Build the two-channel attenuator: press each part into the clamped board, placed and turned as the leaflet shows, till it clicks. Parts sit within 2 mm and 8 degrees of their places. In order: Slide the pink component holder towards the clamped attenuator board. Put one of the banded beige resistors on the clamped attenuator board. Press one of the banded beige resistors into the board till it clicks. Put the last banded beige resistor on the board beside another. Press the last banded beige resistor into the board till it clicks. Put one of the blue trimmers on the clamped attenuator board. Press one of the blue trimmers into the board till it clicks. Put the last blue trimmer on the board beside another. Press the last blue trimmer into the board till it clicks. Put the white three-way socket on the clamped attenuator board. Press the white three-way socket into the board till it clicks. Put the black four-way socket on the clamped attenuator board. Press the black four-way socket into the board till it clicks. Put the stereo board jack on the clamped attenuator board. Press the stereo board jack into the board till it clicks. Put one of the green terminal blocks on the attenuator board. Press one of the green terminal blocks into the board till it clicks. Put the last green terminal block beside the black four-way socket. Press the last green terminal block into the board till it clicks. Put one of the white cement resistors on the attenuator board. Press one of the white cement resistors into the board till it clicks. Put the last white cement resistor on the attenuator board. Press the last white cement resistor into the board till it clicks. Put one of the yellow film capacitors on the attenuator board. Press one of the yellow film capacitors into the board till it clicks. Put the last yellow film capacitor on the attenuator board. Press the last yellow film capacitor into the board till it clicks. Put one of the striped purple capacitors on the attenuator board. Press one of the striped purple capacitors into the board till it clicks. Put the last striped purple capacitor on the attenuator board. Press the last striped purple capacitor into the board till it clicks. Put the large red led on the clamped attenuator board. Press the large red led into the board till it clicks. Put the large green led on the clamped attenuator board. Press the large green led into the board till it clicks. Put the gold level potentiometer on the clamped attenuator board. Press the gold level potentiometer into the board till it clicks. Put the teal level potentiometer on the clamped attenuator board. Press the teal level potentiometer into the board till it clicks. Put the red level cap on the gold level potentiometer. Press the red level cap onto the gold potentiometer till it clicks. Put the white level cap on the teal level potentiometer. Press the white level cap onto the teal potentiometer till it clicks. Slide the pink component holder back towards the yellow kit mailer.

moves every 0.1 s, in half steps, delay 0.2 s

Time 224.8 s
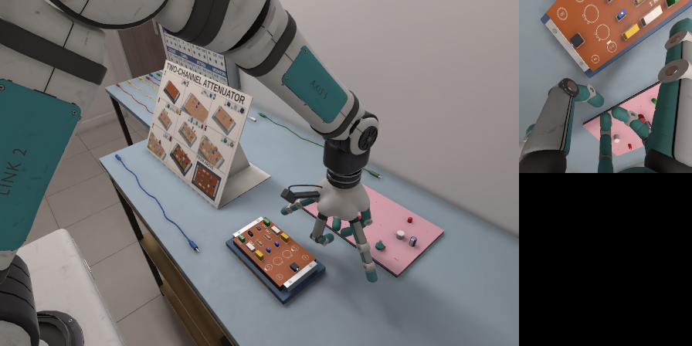C538 R534632364498600499578502562019t500482633i612463630m510514633r490514633l387464629e472505322

R606502509
R591506507
R573510506
R556514503501502498500
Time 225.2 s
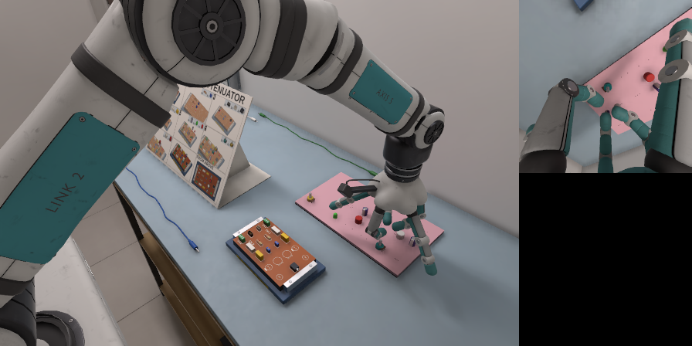C538 R559632367499600500578501562019t500482633i612463630m510514633r490514633l387464629e484519324

R536516502
R515516502
R504508500
hold
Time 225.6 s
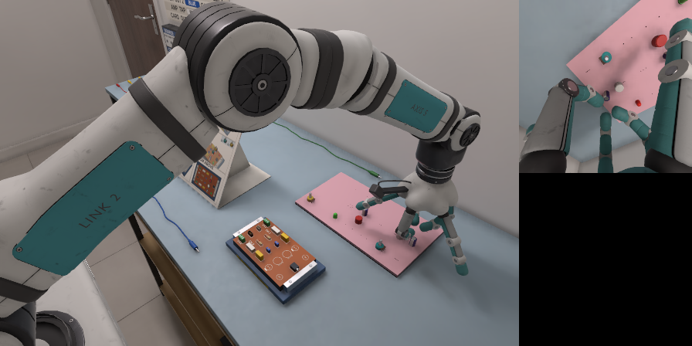C538 R570636368499600500579501562019t500482633i612463630m510514633r490514633l387464629e490528325

hold
hold
R498508499
R498518499501502498500
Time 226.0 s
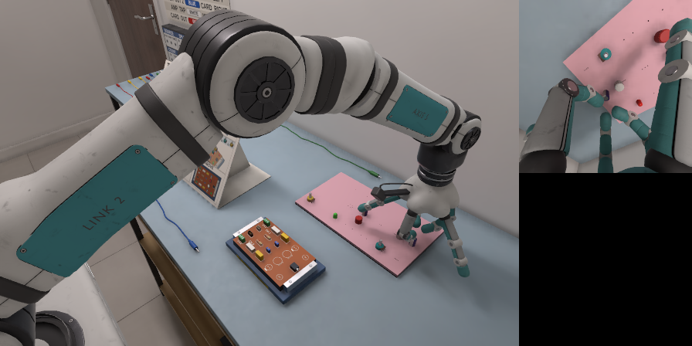C538 R570637368500600500579500562019t500482633i612463630m510514633r490514633l387464629e490528325

R498522499
R498520499
R498516499
R499508497
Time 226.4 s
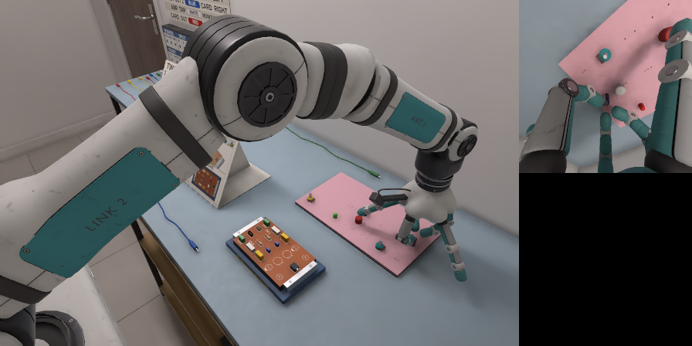C538 R570641368500600500579500561019t500482633i612463630m510514633r490514633l387464629e491530325

R499502497
hold
Rt500502500m499499500r501498500
Rt500505500m497496500r503495500
Rt500505500
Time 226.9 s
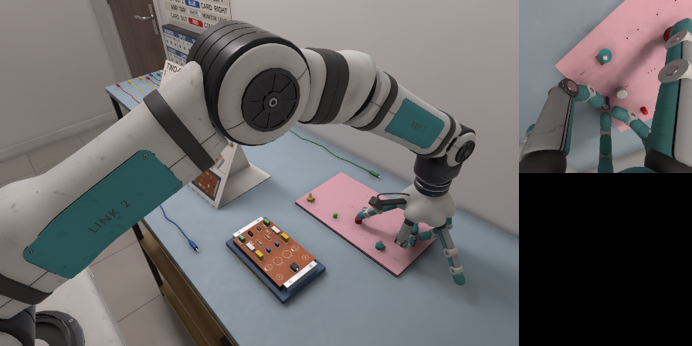C538 R570643368500600500579499561019t500482633i612463630m510514633r490514633l387464629e491531325

Rt500505500m497496500r503495499
Rt500505500m497496500r504495499
Rt500505500m497496500
Rt500501499m499499499r501499499
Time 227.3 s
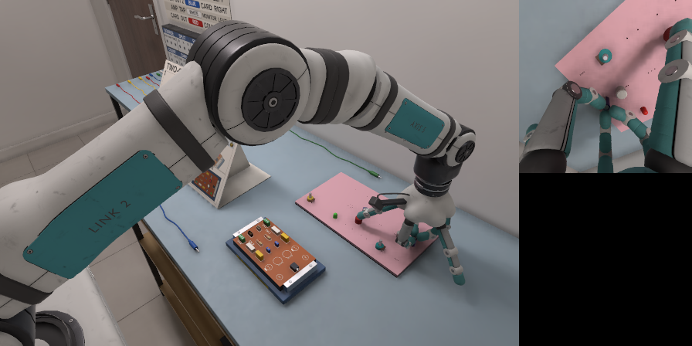C538 R570643368500600500579499561008t500488633i612463630m507510633r493509633l387464629e491531325

Rt500501498i498501502l502501502
Ri497501503m499499497l503501503
hold
Rm499499499l504501503
